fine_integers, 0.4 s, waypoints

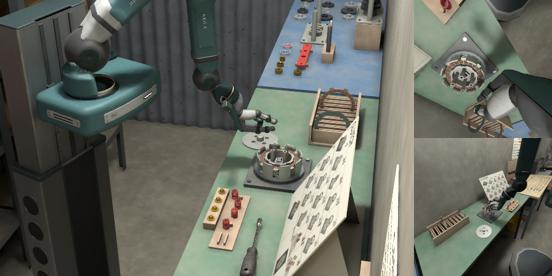R 402 335 137, 83 52 -22, -34 15 -93, 2, tips 15 34 124, 17 59 126, 6 43 72. Base. Camera 1182 -1097 1041, -50 71 -50, 83 56 -2
40170,33503,13733,-14359,11217,-4987,204,1485,3388,12389,1725,5853,12609,639,4332,7250,0,0,0

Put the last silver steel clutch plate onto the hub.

42662,41384,15767,-10956,17409,-3777,598,1495,3193,12433,1525,6153,12509,639,4342,7393,0,2,-2
